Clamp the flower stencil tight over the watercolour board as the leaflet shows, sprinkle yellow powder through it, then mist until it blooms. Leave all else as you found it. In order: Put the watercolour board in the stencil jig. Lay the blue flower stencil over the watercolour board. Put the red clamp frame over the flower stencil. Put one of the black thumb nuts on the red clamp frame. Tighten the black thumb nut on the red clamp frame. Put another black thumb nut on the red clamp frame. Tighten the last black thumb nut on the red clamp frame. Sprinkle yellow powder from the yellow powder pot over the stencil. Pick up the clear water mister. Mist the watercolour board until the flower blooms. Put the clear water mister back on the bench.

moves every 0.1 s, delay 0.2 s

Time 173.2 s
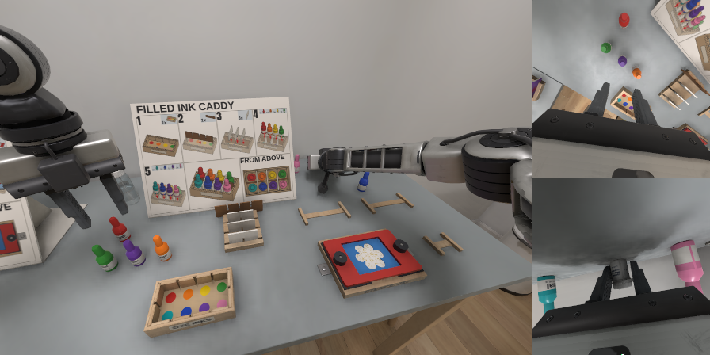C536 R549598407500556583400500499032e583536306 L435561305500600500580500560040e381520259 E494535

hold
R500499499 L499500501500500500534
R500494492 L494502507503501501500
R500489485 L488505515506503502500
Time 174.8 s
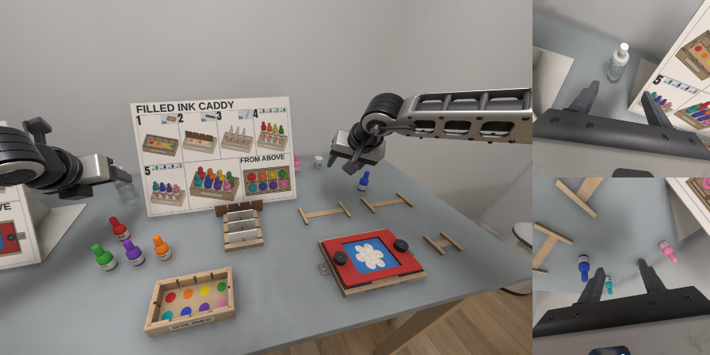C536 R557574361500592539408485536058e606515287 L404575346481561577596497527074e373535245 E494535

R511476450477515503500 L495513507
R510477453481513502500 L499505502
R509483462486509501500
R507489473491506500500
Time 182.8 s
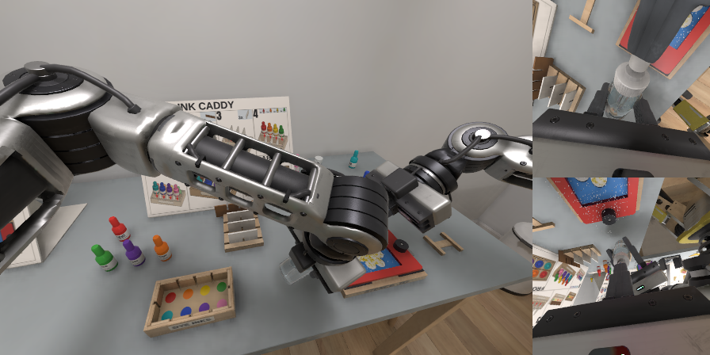C536 R537569304424562479527501404000e626534261 L521588302499594535548531418040e453518297 E494535

R488511497
R489509497e498498505
R495504498e499496502
R502497499
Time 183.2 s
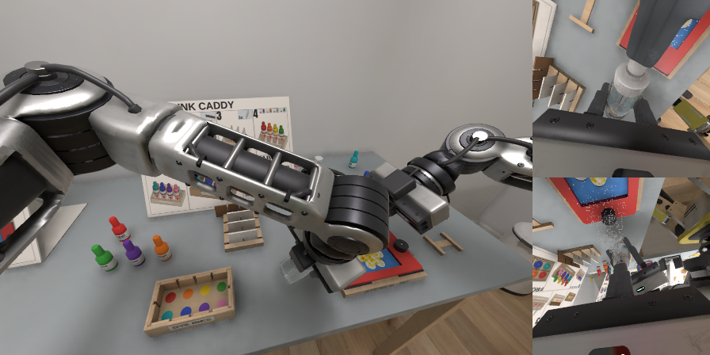C536 R534571304424562480526501404000e625534263 L520589302498594534548531418040e453519297 E494535

R508492501
R507494501
R501499500
R493506498
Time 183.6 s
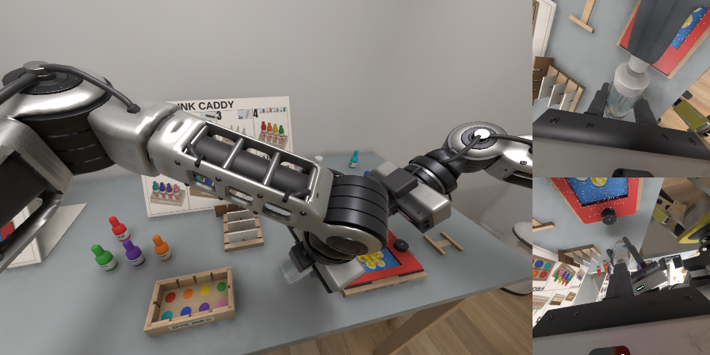C536 R537569304425562479527501404000e626533261 L521588302499594535548531418040e453518297 E494535

R487511497
R489509497
R495504498
R503497499
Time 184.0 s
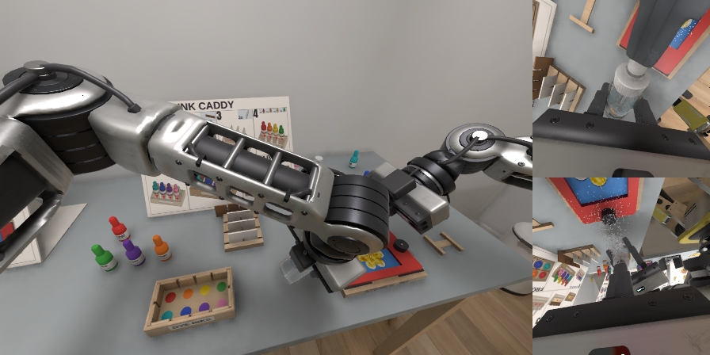C536 R534571304424562480527501404000e625533263 L520589302498594534548531418040e452519297 E494535

R509492501
R506494501
R501499500
R493506498
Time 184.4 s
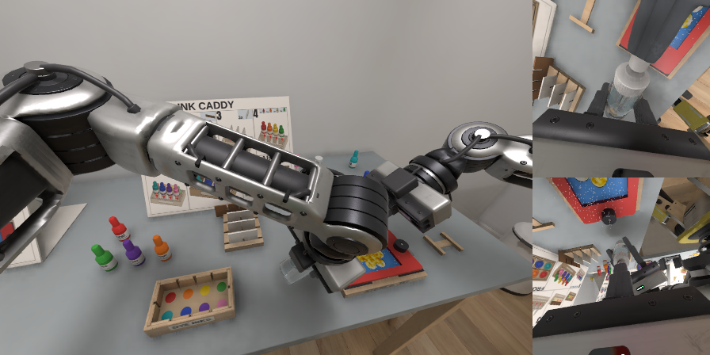C536 R537569304425562479527501404000e626533261 L521588302499594535548531418040e453518297 E494535

R488510497
R489509497
R495504498
R503498499
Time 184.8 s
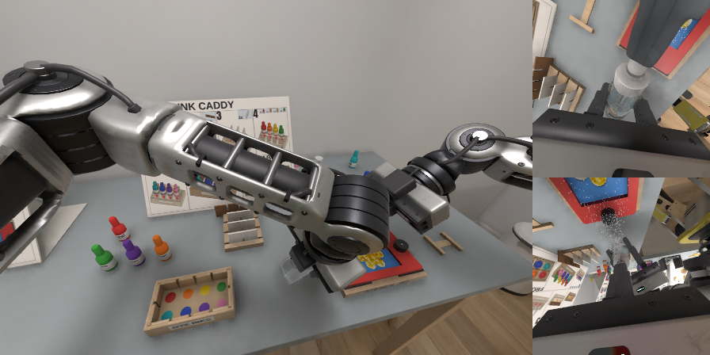C536 R534571304424562480527501404000e625533263 L520588302498594534548531418040e452519297 E494535

R508493501
R506494501
hold
hold
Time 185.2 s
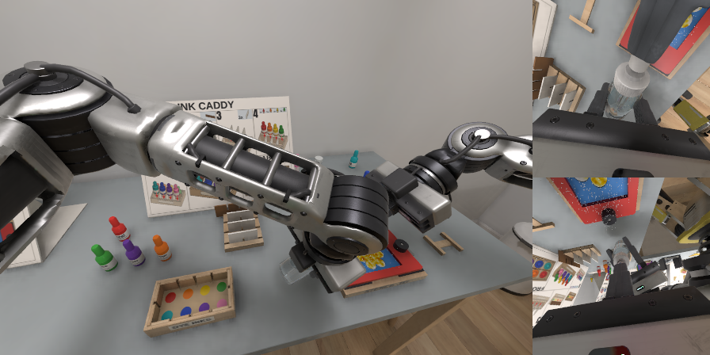C536 R537569304424562479527501404000e626533261 L521588302499594535548531418040e453518297 E494535

R501500500
R502499500 L498499500
R507495502 L491493503500498500500
R512490504500500500540 L483485507502497499500
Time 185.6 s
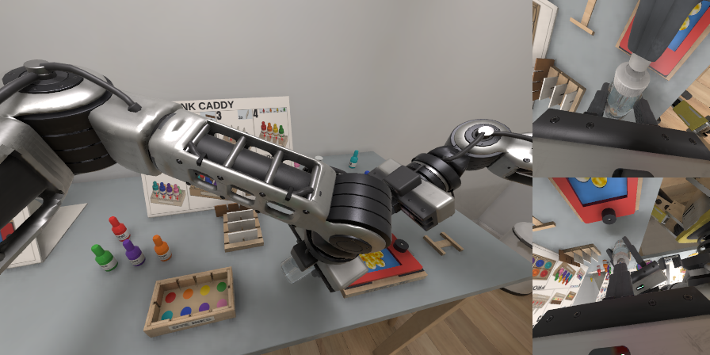C536 R537569304425562479527501404000e626533261 L521588302499594535548531418040e453518297 E494535

R513489504501500499540 L472479512504495498500
R512490504502499498540 L463475515505492497500
R510493504505497494540 L457476517506490497500
R508496505509494489540 L455478518507489496500
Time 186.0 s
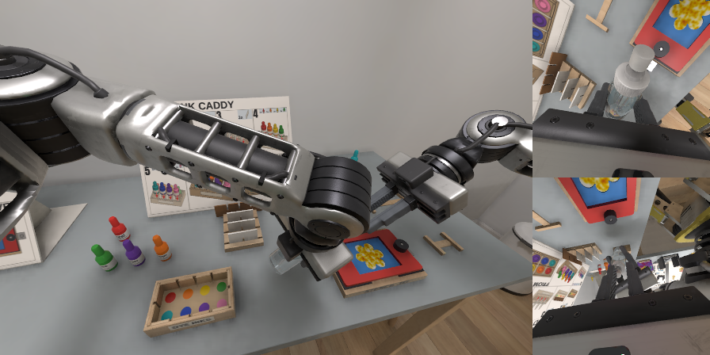C536 R542565306425563480527501404043e626533259 L511581306499592538553533422040e440514296 E494535

R506497506513491485538 L453480518507488495500
R506498507514489482500 L452483518508488495500e453492482
R506498508514487481500 L452486519509487494500
R505498508514487480500e489481519 L452487520509487493500
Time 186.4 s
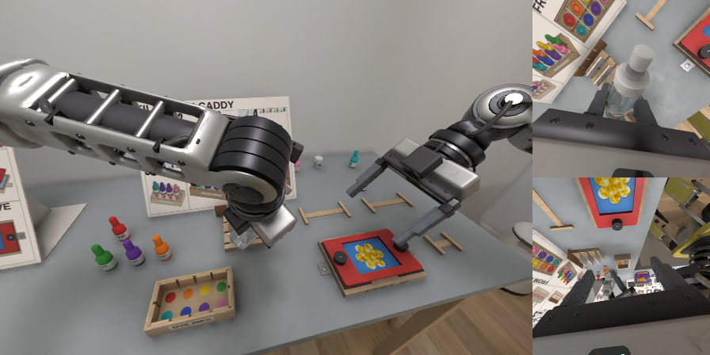C536 R545563308439578484538510408110e625530264 L491571314498588548568536436040e419510290 E494535

R504498508513486480500e487481520 L451489520509487493500
R505498508511486480500 L450491519510487492500
R505498509509486480500 L450494519510487492500
R505496509508486480500 L450495520510487491500
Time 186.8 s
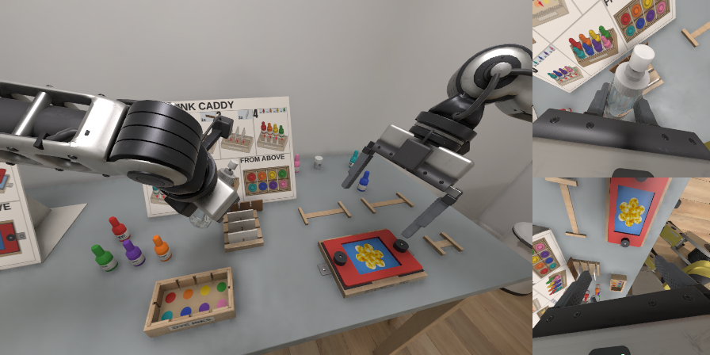C536 R548562312468594491559513420110e619523273 L470566322497581559582535456040e399513278 E494535

R504497509507487483500 L451497520510487490500
R503499508505491487500 L451498519510488490500
R502500504502495493500 L451499519510489491500
L450500520510490490500
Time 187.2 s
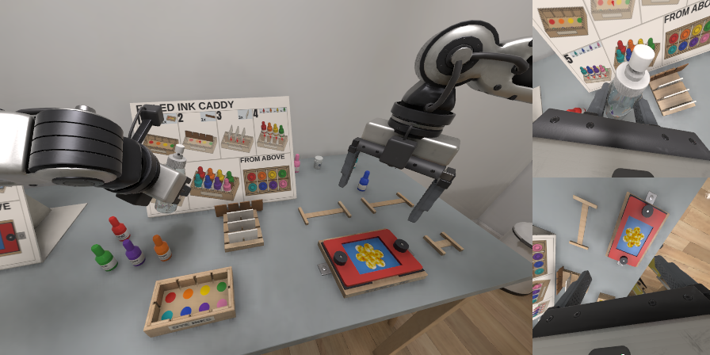C536 R550561316498600500577501436110e613517280 L446564332495570571595526481040e383521263 E494535

L450502520510491490500e482516464
L451504520509492491500
L452505520508492491500
L452507521507493492500
